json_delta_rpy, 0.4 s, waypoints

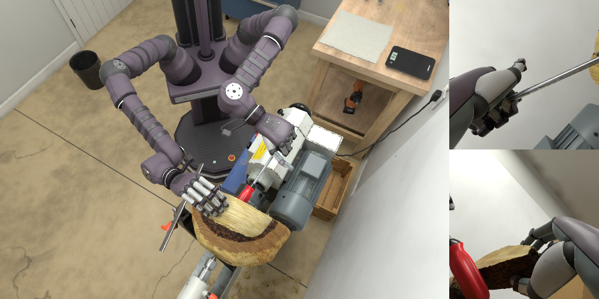R 863 -125 1300, 78 58 -24, 16 19 97, 26, tips 14 20 139, 23 63 141, 4 60 141, -13 55 136, -28 57 121. L 758 106 1270, 34 43 -83, -75 -41 -52, 0, tips 59 -114 86, 22 -40 57, 5 -38 54, -12 -35 47, -29 -39 50. Camera 1102 -147 2053, -47 9 -88, 24 97 -3

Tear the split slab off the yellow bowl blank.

{"right": {"position": {"x": 2.0, "y": -0.7, "z": 4.8}, "rotation": {"roll": -0.2, "pitch": 0.0, "yaw": 0.0}, "grip": 0.11, "thumb": {"thumb_x": 3.6, "thumb_y": 39.0, "thumb_z": -13.0}, "index": {"index_x": -2.9, "index_y": -23.6, "index_z": -10.2}, "middle": {"middle_x": 0.1, "middle_y": -11.8, "middle_z": -4.6}, "ring": {"ring_x": 0.0, "ring_y": -0.5, "ring_z": 0.0}}, "left": {"position": {"x": -0.7, "y": 0.0, "z": 0.4}, "rotation": {"roll": 0.0, "pitch": 0.2, "yaw": 0.2}, "thumb": {"thumb_x": 1.0, "thumb_y": -0.2, "thumb_z": 0.8}, "index": {"index_x": 0.2, "index_y": -2.2, "index_z": -0.7}, "middle": {"middle_x": 0.0, "middle_y": -2.6, "middle_z": -0.9}, "ring": {"ring_x": -0.2, "ring_y": -2.3, "ring_z": -0.2}, "little": {"little_x": 0.6, "little_y": -0.7, "little_z": 0.7}}}
